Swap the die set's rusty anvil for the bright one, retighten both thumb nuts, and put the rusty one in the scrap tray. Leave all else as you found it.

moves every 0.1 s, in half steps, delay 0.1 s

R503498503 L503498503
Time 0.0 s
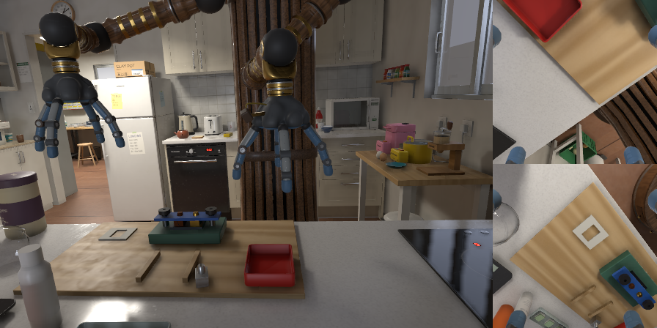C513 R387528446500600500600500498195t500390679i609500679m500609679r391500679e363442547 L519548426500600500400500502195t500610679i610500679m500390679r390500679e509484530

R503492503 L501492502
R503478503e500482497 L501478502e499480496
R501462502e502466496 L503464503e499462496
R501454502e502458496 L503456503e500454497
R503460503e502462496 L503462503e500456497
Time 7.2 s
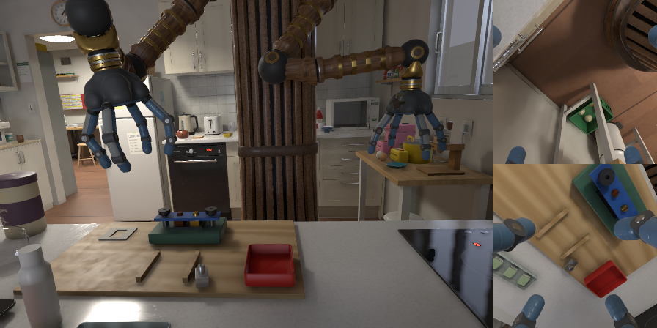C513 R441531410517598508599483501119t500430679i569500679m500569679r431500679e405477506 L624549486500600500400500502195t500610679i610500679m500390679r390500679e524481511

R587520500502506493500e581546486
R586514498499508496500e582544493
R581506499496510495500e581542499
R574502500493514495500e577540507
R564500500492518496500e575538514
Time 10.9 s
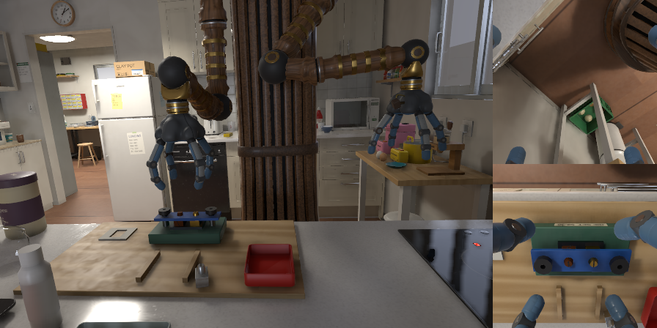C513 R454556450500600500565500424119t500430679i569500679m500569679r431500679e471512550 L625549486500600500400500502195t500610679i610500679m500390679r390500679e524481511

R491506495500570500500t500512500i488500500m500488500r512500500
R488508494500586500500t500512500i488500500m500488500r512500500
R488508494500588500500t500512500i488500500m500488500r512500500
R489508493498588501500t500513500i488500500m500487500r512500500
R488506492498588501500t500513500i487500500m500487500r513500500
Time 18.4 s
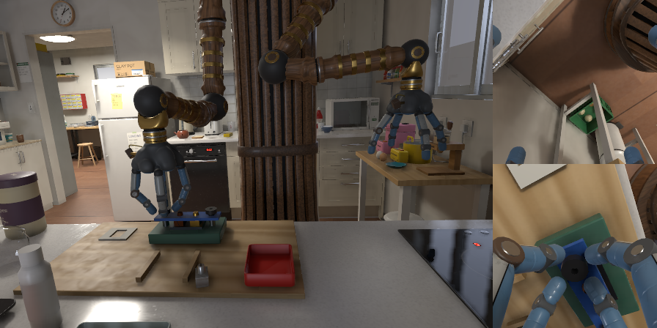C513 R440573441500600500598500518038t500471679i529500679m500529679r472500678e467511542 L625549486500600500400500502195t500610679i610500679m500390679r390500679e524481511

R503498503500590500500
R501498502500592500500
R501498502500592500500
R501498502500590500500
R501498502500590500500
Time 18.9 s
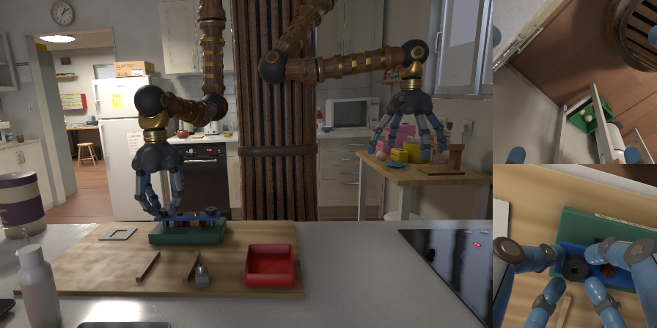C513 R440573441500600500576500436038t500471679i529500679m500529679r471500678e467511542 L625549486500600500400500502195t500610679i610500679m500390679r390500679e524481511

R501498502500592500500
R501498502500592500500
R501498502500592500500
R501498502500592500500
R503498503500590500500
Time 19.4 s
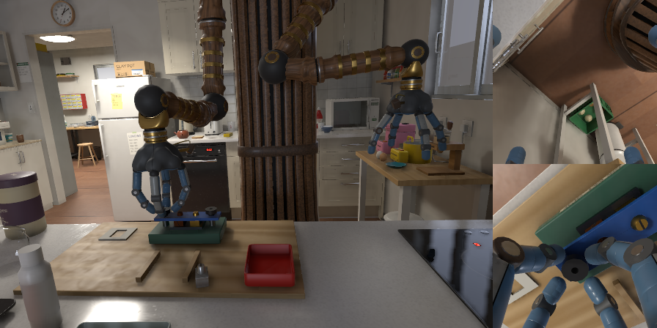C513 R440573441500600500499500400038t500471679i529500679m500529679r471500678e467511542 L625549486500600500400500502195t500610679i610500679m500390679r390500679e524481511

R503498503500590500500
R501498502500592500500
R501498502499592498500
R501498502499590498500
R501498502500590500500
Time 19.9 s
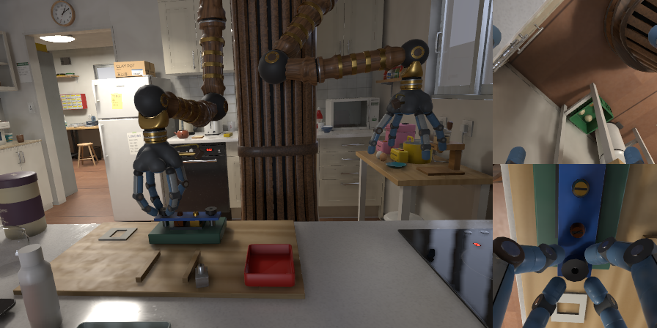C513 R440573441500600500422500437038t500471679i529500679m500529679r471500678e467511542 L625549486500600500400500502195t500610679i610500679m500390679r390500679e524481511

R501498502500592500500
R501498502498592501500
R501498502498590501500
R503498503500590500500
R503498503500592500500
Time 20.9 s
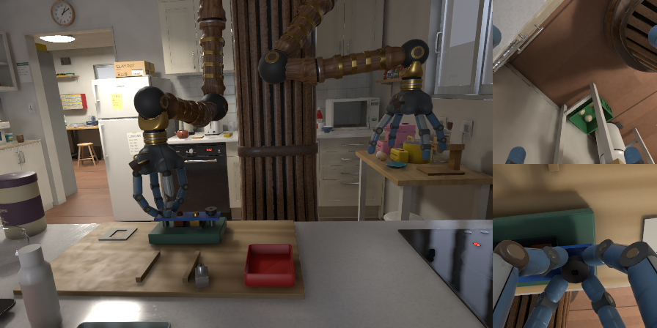C513 R440574441500600500449500586029t500476679i525500680m500525679r475500679e467511542 L625549486500600500400500502195t500610679i610500679m500390679r390500679e524481511

Rt500509495i486500493m499487493r513500493
R501498502t500510495i485500493m499486493r513500493
R501496502498488501500t500510495m499486493
R501496502498454501500i486500493r513500494
R503496503500422500500t500511495i485499492m501485492r515501493
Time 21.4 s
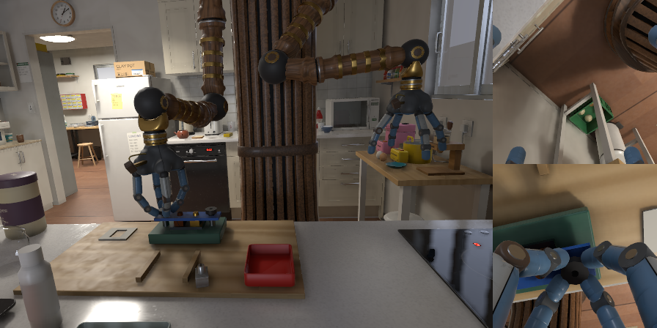C513 R440575441500600500451500587026t500477678i523501678m499523678r477499678e467511542 L624549486500600500400500502195t500610679i610500679m500390679r390500679e524481511

R503496503500410500500t500511494i485498492m502484492r515502492
R503496503500408500500
R501496502500408500500
R501496502500408500500i484498492
R501496502500408500500
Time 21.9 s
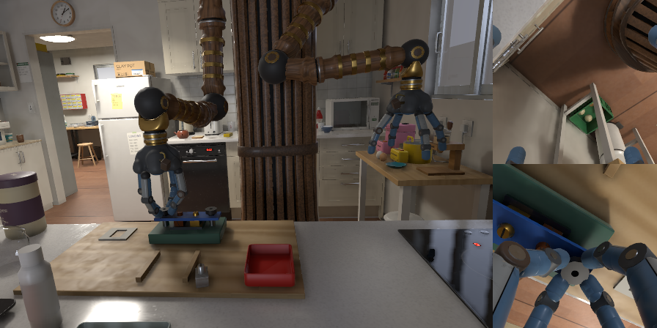C513 R440575441500600500403500524025t500478678i522501678m499523678r478499678e467511542 L625549486500600500400500502195t500610679i610500679m500390679r390500679e524481511

R501496502500408500500
R501496502500408500500
R501496502500408500500
R503496503500408500500
R503496503500410500500
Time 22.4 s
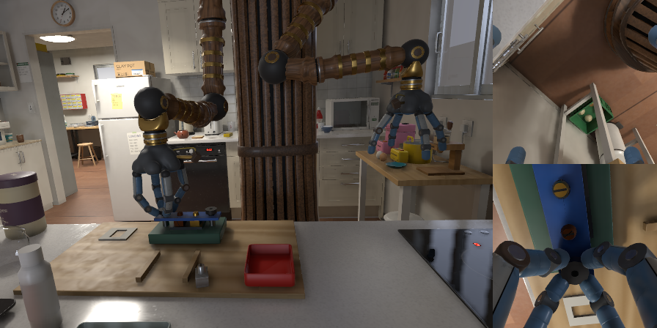C513 R440575441500600500420500440025t500478678i522501678m499522678r478499678e467511542 L625549486500600500400500502195t500610679i610500679m500390679r390500679e524481511

R501496502500410500500
R501496502500408500500i485497492m503484492r515502493
R501496502500408500500
R501496502500408500500
R503496503500408500500
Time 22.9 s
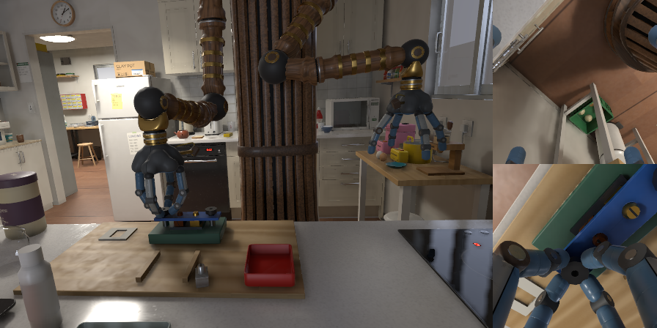C513 R440574441500600500494500400025t500478678i523500678m500523678r478500678e467511542 L625549486500600500400500502195t500610679i610500679m500390679r390500679e524481511

R503496503500408500500
R503496503500408500500
R503496503500410500500
R503496503498410501500
R503496503498408501500
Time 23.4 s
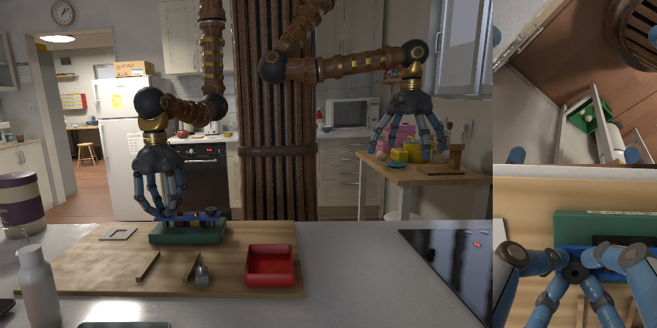C513 R440574441500600500573500432025t500478678i522500678m500523678r478500678e467511542 L624549486500600500400500502195t500610679i610500679m500390679r390500679e524481511

R503496503500408500500
R501496502500408500500
R501496502500408500500
R503496503500408500500
R503496503500410500500r514502493
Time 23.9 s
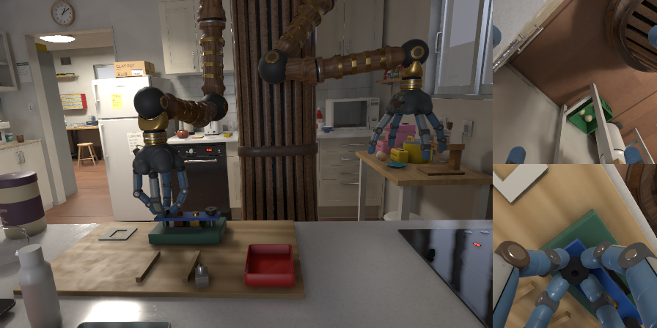C513 R440574441500600500599500513025t500478678i523500678m500522678r478500678e467511542 L625549486500600500400500502195t500610679i610500679m500390679r390500679e524481511

R503496503500410500500t500505498i493499497m501493497r507501497
R501496502498408501500t500501500i500501500m500501500r500501500
R501496502498422501500t500499500i501500500m500501500r499500500
R503498503500458500500t500498500i501500500m500501500r498500500
R503498503t500498499i502499499m500502499r498500499
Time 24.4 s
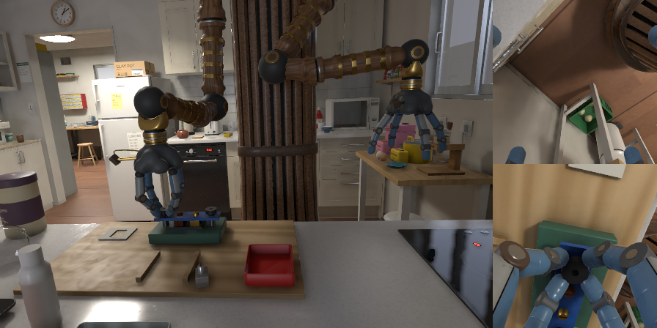C513 R440574441500600500557500582028t500477679i524501679m500524679r476500679e467511542 L625549486500600500400500502195t500610679i610500679m500390679r390500679e524481511

Rt500497500i503499500m500503500r497500500
Rt500497500i503500500m500503500r497500500
Ri503500500m500503500r497500500
R501498502500516500500t500498500i502500500m500502500r498500500
R501494502501550502500
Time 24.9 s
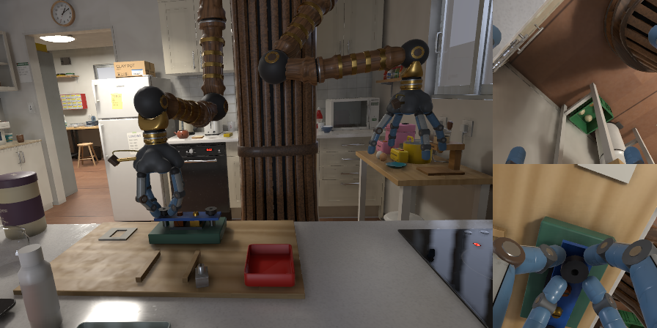C513 R440574441501600500552500585035t500472679i527500679m500527678r473500678e467511542 L625549486500600500400500502195t500610679i610500679m500390679r390500679e524481511

R501492502501580502500
R501494502498590501500m500501500
R501498502498592501500i501500500r499500500
R503498503500592500500
R503498503500592500500
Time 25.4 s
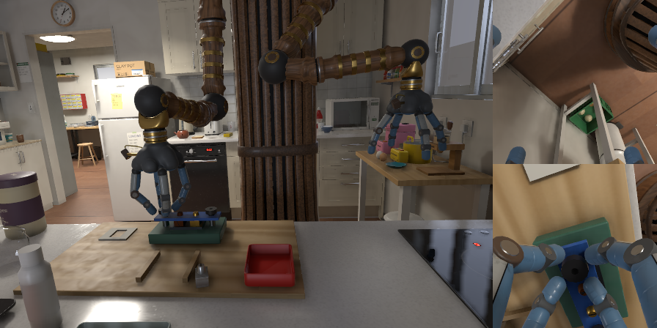C513 R440573441500600500595500531038t500471679i529500679m500529678r472500678e467511542 L625549486500600500400500502195t500610679i610500679m500390679r390500679e524481511

R501498502500592500500
R501498502500590500500
R501498502500590500500
R501498502500592500500
R501498502500592500500
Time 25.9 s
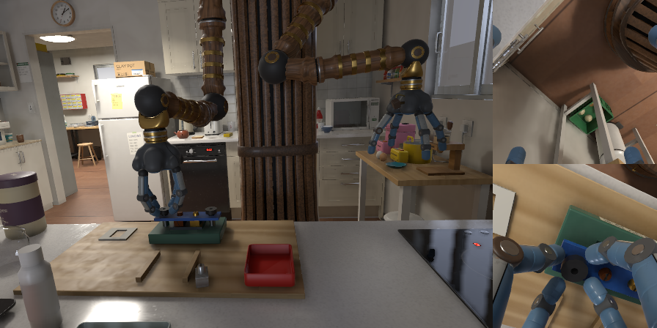C513 R440573441500600500585500447038t500471679i529500679m500529678r471500678e467511542 L625549486500600500400500502195t500610679i610500679m500390679r390500679e524481511

R501498502500590500500
R501498502500590500500
R501498502500592500500
R501498502500592500500
R501498502498592501500
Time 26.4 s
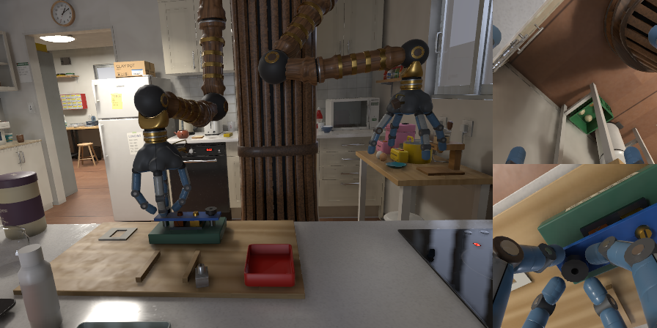C513 R440573441500600501513501401038t500471679i529500679m500529678r471500678e467511542 L625549486500600500400500502195t500610679i610500679m500390679r390500679e524481511

R501498502498590501500
R503498503499590498500
R503498503499592498500
R501498502500592500500
R501498502500590500500
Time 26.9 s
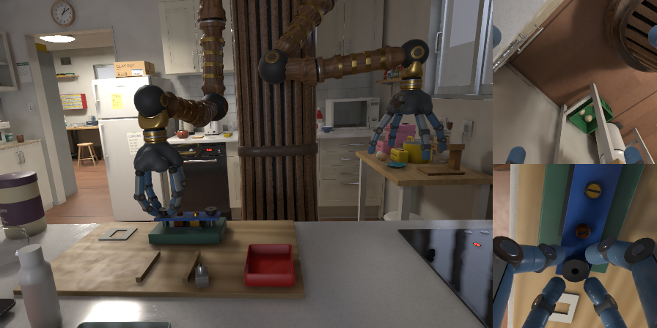C513 R440573441500600500432500427038t500471679i529500679m500529678r471500678e467511542 L625549486500600500400500502195t500610679i610500679m500390679r390500679e524481511

R501498502500590500500
R501498502500592500500
R501498502500592500500
R501498504498592501500
R501498504498592501500
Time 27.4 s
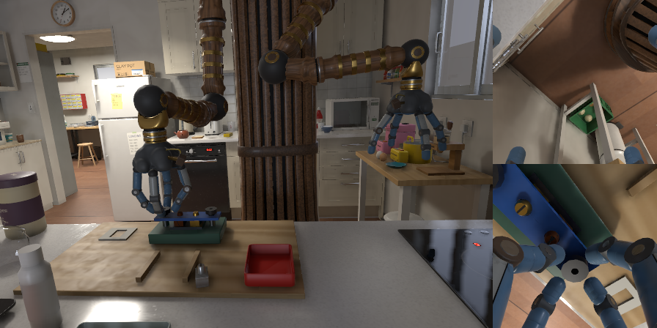C513 R440573441500600501400500505038t500471679i529500679m500529678r471500678e467511541 L625549486500600500400500502195t500610679i610500679m500390679r390500679e524481511

R501498502500590500500
R503500500500590500500t500504500i496500500m500496500r504500500
R503504500500590500500
R503504503500574500500t500504500i496500500
R501500502500538500500t500504500i495500500m500496500r504500500
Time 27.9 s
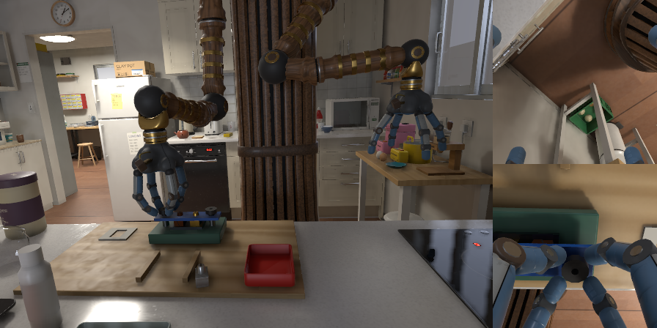C513 R440574441500600500440500580033t500474679i527500679m500527678r473500678e467511542 L625549486500600500400500502195t500610679i610500679m500390679r390500679e524481511

Rt500501500i499500500m500499500r501500500
Rt500503499i495500498m500496498r504500498
Rt500506496i490500495m500490495r509500495
R503498503498482501500t500507496i489500494m500489495r510500495
R503496503498446501500t500507496
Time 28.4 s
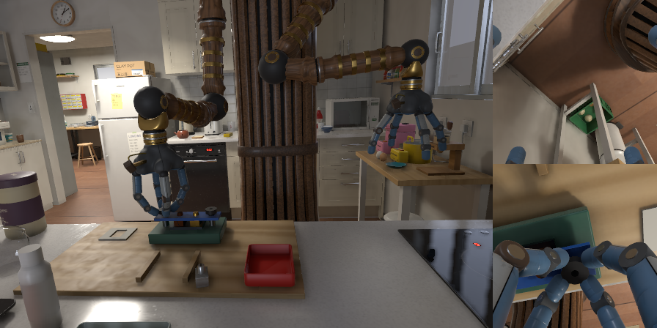C513 R440574441500600500453500588026t500477678i523500678m499523678r477499677e467511541 L625549486500600500400500502195t500610679i610500679m500390679r390500679e524481511

R503496503500418500500
R501496502500408500500t500508496i489499494m501489494r511501495
R501496502500408500500t500510495i486499492m501487492r513501493
R503496503500408500500m501486492r514501493
R501496502500408500500m500487493
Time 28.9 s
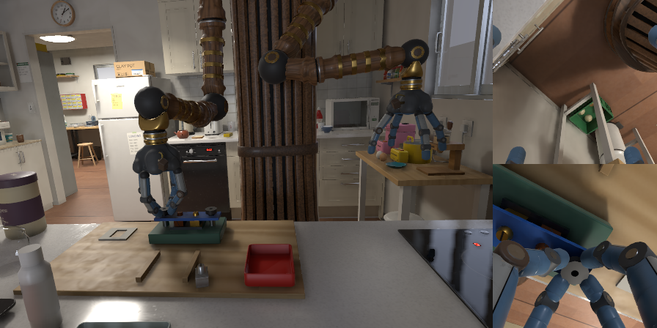C513 R440574441500600500404500529025t500478678i522500677m500522677r478499677e467511542 L625549486500600500400500502195t500610679i610500679m500390679r390500679e524481511

R501496502500408500500
R501496502500408500500
R501496502500408500500
R501496502500408500500
R501496502500410500500
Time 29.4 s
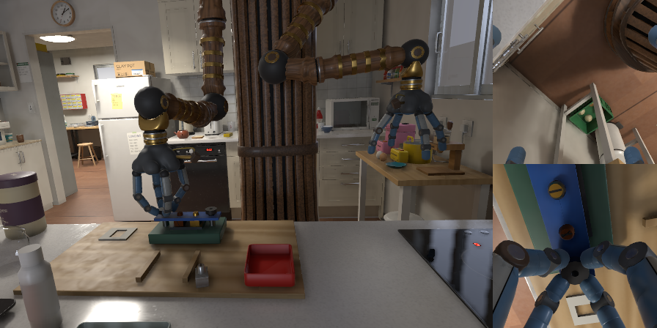C513 R440574441500600500417500444025t500478678i522500677m500522677r478500677e467511542 L625549486500600500400500502195t500610679i610500679m500390679r390500679e524481511

R501496502500410500500
R501496502500408500500
R503496503500408500500
R503496503500408500500
R501496502500408500500
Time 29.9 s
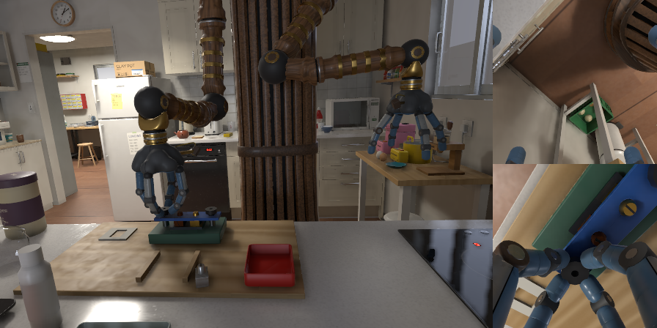C513 R440574441500600500489500401025t500478678i522500677m500522677r478500677e467511542 L624549486500600500400500502195t500610679i610500679m500390679r390500679e524481511

R501496502500410500500
R503496503500410500500
R503496503500408500500
R503496503500408500500
R503496503500408500500
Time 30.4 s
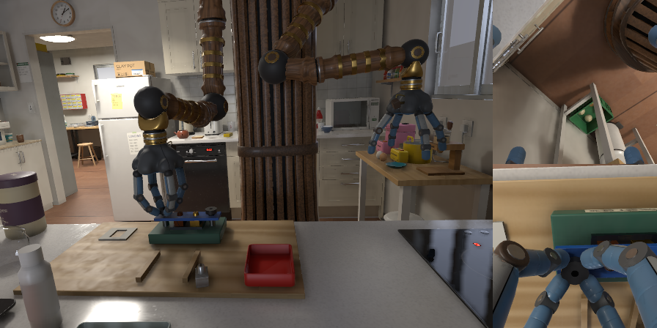C513 R440574441500600500570500428025t500478678i522500677m500522677r478500677e467511542 L624549486500600500400500502195t500610679i610500679m500390679r390500679e524481511

R503496503500408500500
R503496503500408500500
R503496503500408500500
R503496503500410500500
R503496503500410500500i486500493r513499493
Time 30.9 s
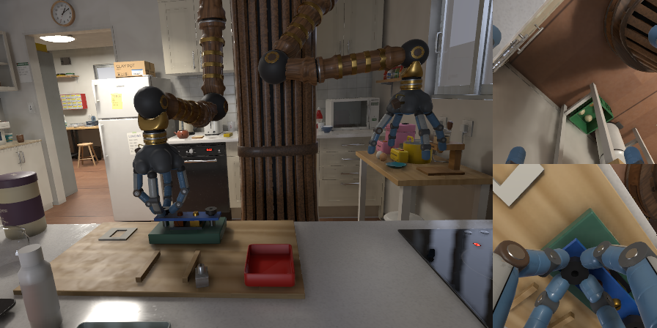C513 R440574441500600500600500508025t500478678i522500677m500522677r478500677e467511542 L625549486500600500400500502195t500610679i610500679m500390679r390500679e524481511

R503496503498408501500t500508496i488500494m500489494r511499494
R503496503498408501500t500503498i495500498m500495498r505500498
R501496502500408500500t500499500i500499500m500501500r500501500
R501496502500430500500t500499500i501500500r499501500
R501496502500466500500t500499500i502500500m500502500r498501500
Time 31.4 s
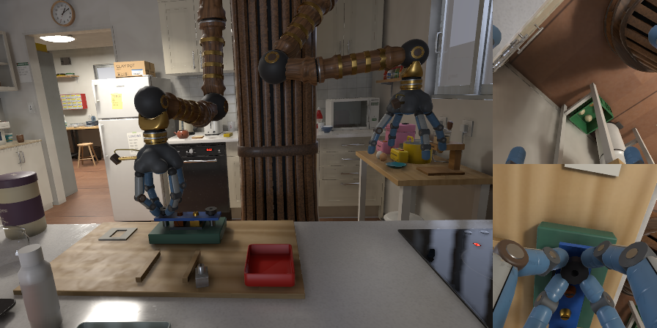C513 R440574441500600500559500581028t500476678i523500678m499524678r477499678e467511542 L625549486500600500400500502195t500610679i610500679m500390679r390500679e524481511

Rt500498499i502500499m500502499r498500499
Ri502500499
Rt500499500r499500500
R503498503500522500500t500498501i502500501m501502501r498500501
R503496503500560500500t500497501i502500501m501503501r497501501
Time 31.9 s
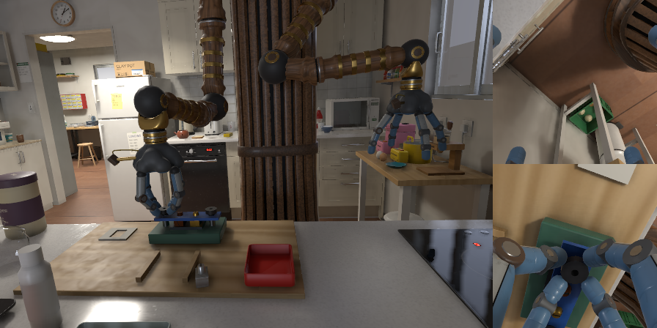C513 R440574441500600500554500584032t500474677i526500677m499526677r474499677e467511542 L625549486500600500400500502195t500610679i610500679m500390679r390500679e524481511

R501494502500584500500i503500501m501503502r497501501
R501496502500590500500t500498501
R501498502500592500500
R501498502500592500500i501500501r499500501
R501498502500592500500
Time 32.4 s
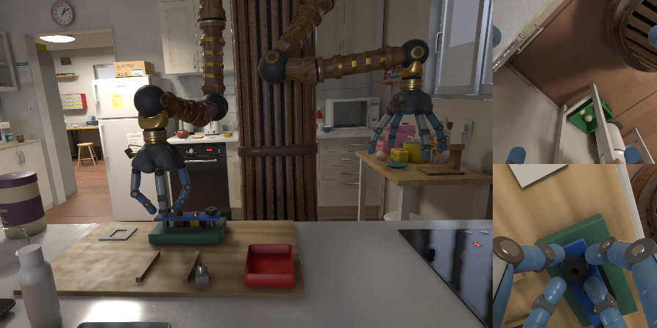C513 R440573441500600500598500519039t500471679i529500678m500529679r472500678e467511542 L625549486500600500400500502195t500610679i610500679m500390679r390500679e524481511

R501498502500592500500
R501498502500590500500
R501498502500590500500
R503498503500592500500
R503498503500592500500
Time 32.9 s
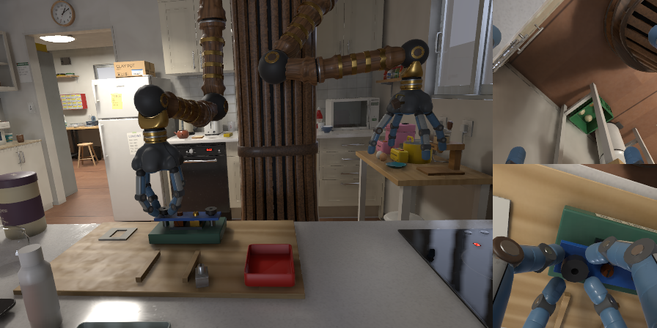C513 R440573441500600500578500437039t500471679i530500679m500529679r471500679e467511542 L625549486500600500400500502195t500610679i610500679m500390679r390500679e524481511

R501498502500590500500
R501498502500590500500
R501498502500592500500
R501498502500592500500
R501498502500590500500
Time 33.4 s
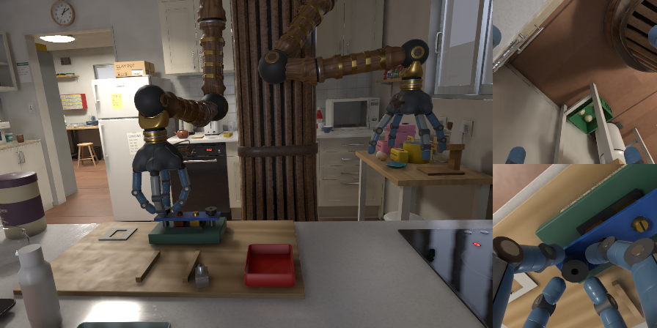C513 R440573441500600500501500400039t500471679i530500679m500529679r471500679e467511542 L625549486500600500400500502195t500610679i610500679m500390679r390500679e524481511

R501498502500590500500
R501498502500592500500
R501498502500592500500
R503498503500592500500
R503498503498592501500
